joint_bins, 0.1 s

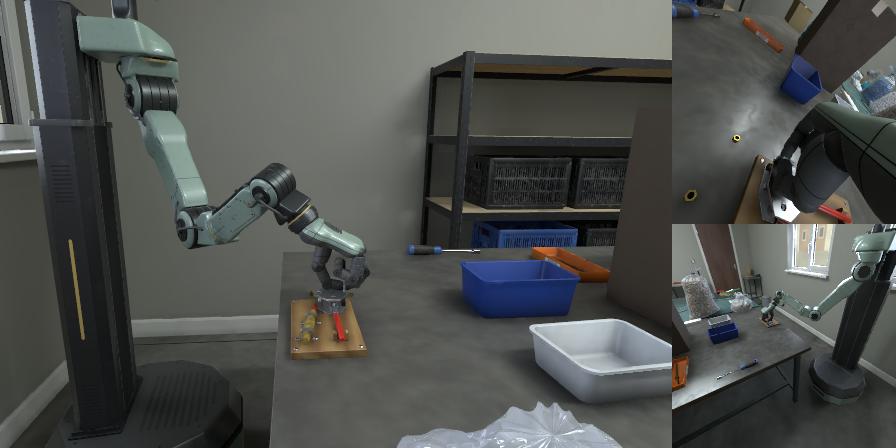R joints 59 32 87 28 -88 -38, 513 -499 43, 7 -2 -100, 97 -24 8, 0, tips 22 46 128, 25 64 131, 8 54 76, -13 51 67. Torso joints 484. Base. Camera 316 -1266 361, 22 95 -22, 97 -22 1

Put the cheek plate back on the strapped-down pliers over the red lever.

128 128 127 128 129 128 0 128 128 128 128 128 128 128 128 128 128 128 128 128 128 128 128
